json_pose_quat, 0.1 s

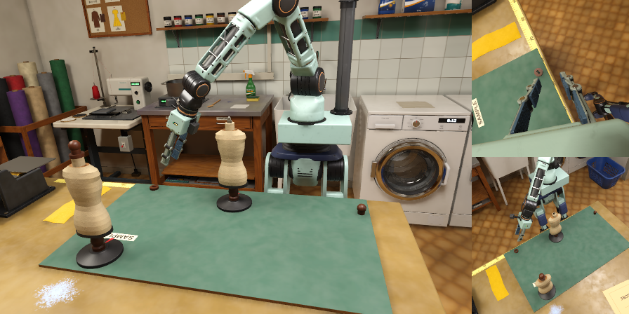R 342 -444 122, -10 -46 -88, -98 20 1, 49. Base. Camera 1316 48 517, -90 -24 -36, -24 97 -5
{"arm": {"position": [0.342, -0.444, 0.122], "rotation": [0.188, 0.613, -0.752, 0.150], "gripper": 0.049}, "base": [0.000, 0.000, 0.000]}

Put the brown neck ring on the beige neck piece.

{"arm": {"position": [0.365, -0.482, 0.088], "rotation": [0.188, 0.605, -0.759, 0.152]}}
